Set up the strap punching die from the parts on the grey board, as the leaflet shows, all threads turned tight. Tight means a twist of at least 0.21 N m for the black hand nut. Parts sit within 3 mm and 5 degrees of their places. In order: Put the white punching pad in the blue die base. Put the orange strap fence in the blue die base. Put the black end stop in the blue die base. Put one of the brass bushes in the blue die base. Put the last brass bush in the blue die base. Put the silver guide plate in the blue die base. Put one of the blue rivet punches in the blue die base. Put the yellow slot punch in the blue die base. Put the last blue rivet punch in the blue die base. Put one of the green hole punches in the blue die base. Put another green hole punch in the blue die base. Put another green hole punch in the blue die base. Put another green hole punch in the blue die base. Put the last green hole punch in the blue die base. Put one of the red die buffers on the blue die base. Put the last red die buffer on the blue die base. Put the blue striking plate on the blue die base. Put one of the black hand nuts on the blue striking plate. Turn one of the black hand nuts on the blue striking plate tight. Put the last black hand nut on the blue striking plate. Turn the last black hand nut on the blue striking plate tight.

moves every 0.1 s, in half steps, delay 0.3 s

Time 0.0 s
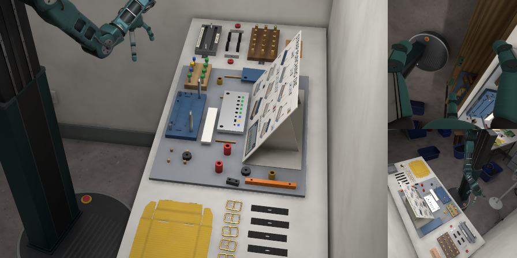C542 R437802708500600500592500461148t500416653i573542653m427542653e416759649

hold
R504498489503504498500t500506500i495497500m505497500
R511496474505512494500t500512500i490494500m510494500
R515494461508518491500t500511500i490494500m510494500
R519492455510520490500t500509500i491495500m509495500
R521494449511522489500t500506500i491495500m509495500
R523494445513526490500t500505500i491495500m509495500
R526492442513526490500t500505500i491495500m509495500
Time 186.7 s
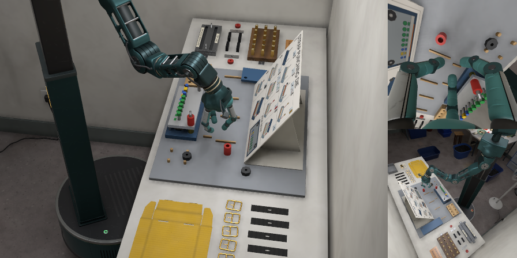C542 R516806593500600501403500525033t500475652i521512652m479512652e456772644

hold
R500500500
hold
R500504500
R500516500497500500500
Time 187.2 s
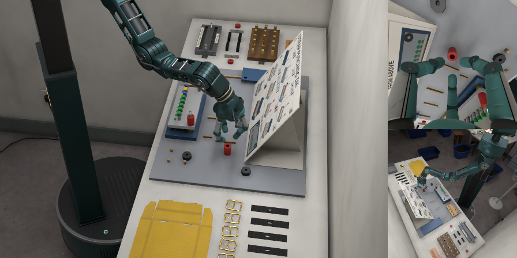C542 R524809588500600501403500523033t500475652i521512652m479512652e462765639

R500532500
R500548500
R500556500
R500546500
R500530500
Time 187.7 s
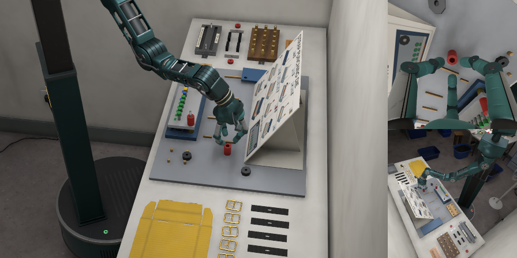C542 R524814588500600499403500523033t500475652i521512652m479512652e461766640

R500514500
hold
hold
Rt500502500i498499500m502499500
Rt500505500i496498500m504498500
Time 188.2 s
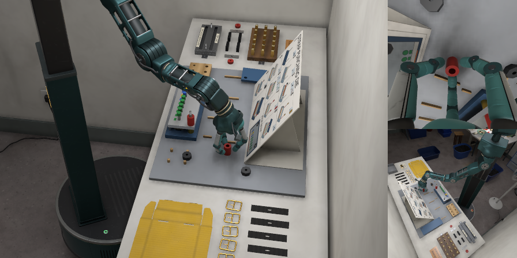C542 R524823588500600499403500523033t500475652i521512652m479512652e461766640

hold
Rt500504500i496497500m504498500
Rt500501500i499499500m501500500
Rt500504498i494496497m506497497
Rt500508497i490494495m510494495
Rt500505498i494496497m506496497
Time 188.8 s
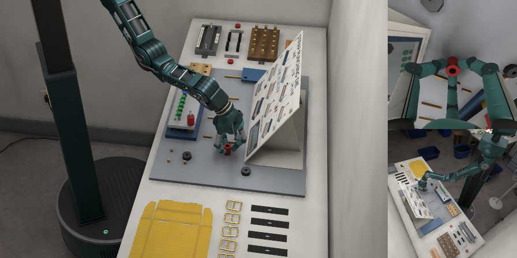C542 R524823588500600499403500523023t500480652i517510653m482510652e461766640

Rt500505498i493496497m506496497
Rt500506498i492495496m508495497
Rt500507497i491495495m509495496
Ri490494495
hold
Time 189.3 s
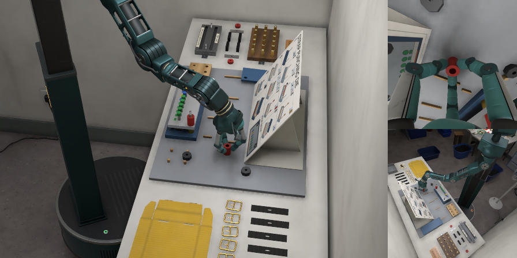C542 R524823588500600499403500523020t500482652i516509652m484509651e461766640

R497496502500498500500m510494495
R487478515t500508497
R473456528500496500500i489494495
R462438546500494500500t500509496i488493494m511494494
R457430558500494500500t500510495i487492493m513493493
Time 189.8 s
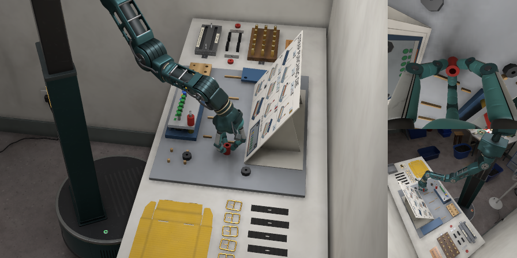C542 R523822589500600499402500522019t500482652i515509651m484509651e460767640

R457432568501492502500
R458438577503492500500
R462446585503492500500
R465454590502490503500
R469462594502490503500
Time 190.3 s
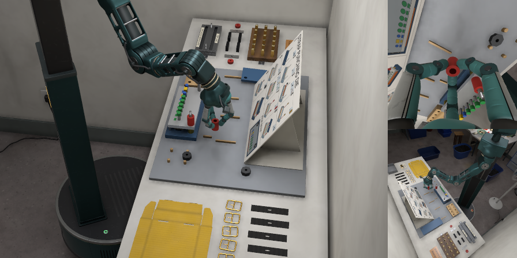C542 R513805603501600498401501516019t500483651i515509652m484509651e453775648

R474470601501490502500
R479478604501490502500
R482486605504488502500
R485494605504488502500
R488498603501490502500
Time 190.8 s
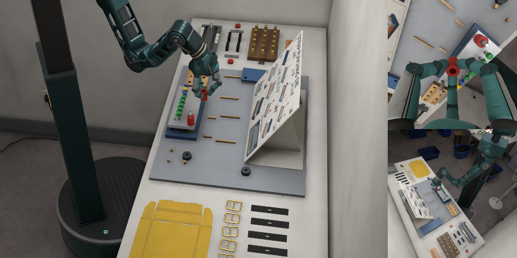C542 R504794628501600498400501508019t500483651i515509652m484509651e449782659

R492500582501492502500
R494500555
R496500528503498500500
hold
hold
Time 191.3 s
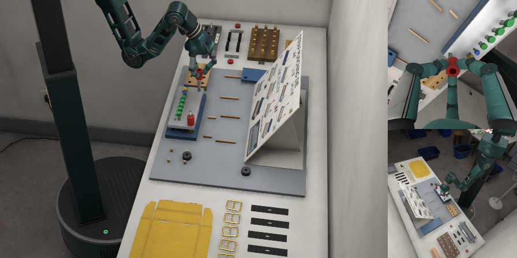C542 R501793654500600499400500499019t500483651i515509652m484509651e445786671

R502500499
R501502502
R503510500499500498500
R503518500496500498500
R503522500
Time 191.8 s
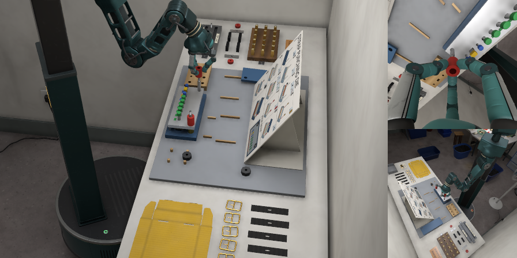C542 R500793656500600500400500498019t500483651i515509652m484509651e444786672

R500524500
R500526500
R500528500
R500538500
R500548500
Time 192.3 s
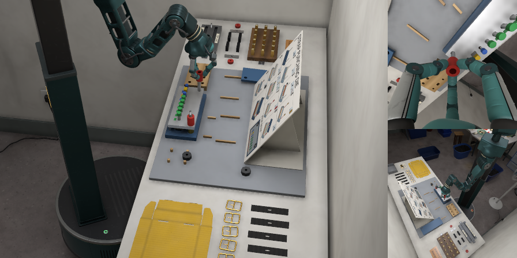C542 R501798656501600499400501498019t500483651i515509652m484509651e441788674

R500542500
R502530499
R502516499m513494494
hold
Rm513494494
